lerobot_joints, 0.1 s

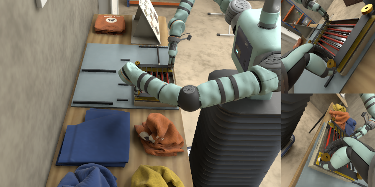R joints 95 89 -124 129 -74 18 130, 342 -241 82, 0 -1 -100, 27 96 -1, 26, tips 13 20 104, 20 59 105, 5 59 105. L joints 77 28 -69 62 132 -77 -46, 527 -2 84, 0 0 -100, 27 96 0, 25, tips 13 -20 104, 20 -58 106, 5 -58 105. Torso joints 257. Base. Camera 563 979 927, -4 -75 -66, -100 1 5
{"right_j1.pos": 95.1, "right_j2.pos": 88.7, "right_j3.pos": -123.7, "right_j4.pos": 128.5, "right_j5.pos": -74.2, "right_j6.pos": 18.0, "right_j7.pos": 130.0, "right_grip.pos": 33, "right_thumb_x.pos": 12.5, "right_thumb_y.pos": 19.6, "right_thumb_z.pos": 104.2, "right_index_x.pos": 20.4, "right_index_y.pos": 58.5, "right_index_z.pos": 105.1, "right_middle_x.pos": 5.1, "right_middle_y.pos": 58.7, "right_middle_z.pos": 104.7, "left_j1.pos": 76.5, "left_j2.pos": 27.7, "left_j3.pos": -68.6, "left_j4.pos": 61.6, "left_j5.pos": 131.8, "left_j6.pos": -76.8, "left_j7.pos": -46.0, "left_grip.pos": 31, "left_thumb_x.pos": 13.1, "left_thumb_y.pos": -20.4, "left_thumb_z.pos": 103.8, "left_index_x.pos": 20.5, "left_index_y.pos": -58.1, "left_index_z.pos": 105.5, "left_middle_x.pos": 4.7, "left_middle_y.pos": -58.1, "left_middle_z.pos": 104.8, "t1.pos": 257.4, "forward.pos": 0.0, "left.pos": 0.0, "turn_left.pos": 0.0}

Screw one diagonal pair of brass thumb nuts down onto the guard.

{"right_j1.pos": 84.7, "right_j2.pos": 86.6, "right_j3.pos": -109.8, "right_j4.pos": 122.4, "right_j5.pos": -63.4, "right_j6.pos": 34.5, "right_j7.pos": 99.3, "right_grip.pos": 33, "right_thumb_x.pos": 12.7, "right_thumb_y.pos": 19.7, "right_thumb_z.pos": 104.2, "right_index_x.pos": 20.3, "right_index_y.pos": 58.7, "right_index_z.pos": 105.1, "right_middle_x.pos": 5.2, "right_middle_y.pos": 58.5, "right_middle_z.pos": 104.6, "left_j1.pos": 75.9, "left_j2.pos": 32.7, "left_j3.pos": -72.9, "left_j4.pos": 71.8, "left_j5.pos": 120.8, "left_j6.pos": -60.8, "left_j7.pos": -30.2, "left_grip.pos": 30, "left_thumb_x.pos": 13.1, "left_thumb_y.pos": -21.5, "left_thumb_z.pos": 104.4, "left_index_x.pos": 20.5, "left_index_y.pos": -58.2, "left_index_z.pos": 105.5, "left_middle_x.pos": 4.7, "left_middle_y.pos": -58.2, "left_middle_z.pos": 104.8, "t1.pos": 261.6, "forward.pos": -0.1, "left.pos": 0.1, "turn_left.pos": 0.0}
